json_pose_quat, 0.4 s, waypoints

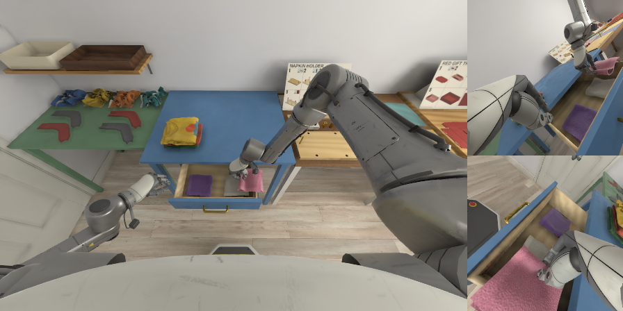R 515 -40 761, 0 -31 -95, 1 95 -31, 0, tips 17 40 133, 18 60 134, 7 49 68, -11 47 60. L 416 295 872, 39 -22 -89, -77 45 -45, 0, tips 17 -41 134, 17 -60 135, 7 -47 80, -11 -43 71. Base. Head 0 54. Camera 127 2 1500, 58 0 -81, 0 -100 0
{"right": {"position": [0.515, -0.040, 0.761], "rotation": [0.000, 0.005, 0.988, -0.155], "gripper": 0.000, "thumb": [0.017, 0.040, 0.133], "index": [0.018, 0.060, 0.134], "middle": [0.007, 0.049, 0.068], "ring": [-0.011, 0.047, 0.060]}, "left": {"position": [0.416, 0.295, 0.872], "rotation": [0.115, -0.487, 0.842, -0.200], "gripper": 0.000, "thumb": [0.017, -0.041, 0.134], "index": [0.017, -0.060, 0.135], "middle": [0.007, -0.047, 0.080], "ring": [-0.011, -0.043, 0.071]}, "base": [0.000, 0.000, 0.000], "head": [0.001, 0.943]}

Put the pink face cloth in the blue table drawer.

{"right": {"position": [0.516, -0.008, 0.735], "rotation": [0.001, 0.001, 0.981, -0.195], "gripper": 0.001, "thumb": [0.018, 0.054, 0.128], "index": [0.020, 0.048, 0.129], "middle": [0.007, 0.048, 0.068]}, "left": {"middle": [0.007, -0.047, 0.079], "ring": [-0.011, -0.044, 0.072]}}
